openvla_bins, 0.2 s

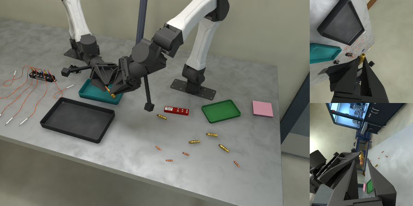R -174 -59 845, 59 62 -51, -37 77 51, 27. L -137 -35 820, -86 31 41, -49 -24 -84, 11. Camera 763, 0 -69 -73

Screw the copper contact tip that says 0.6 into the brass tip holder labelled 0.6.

127 128 127 119 120 136 91 128 128 128 128 128 128 21
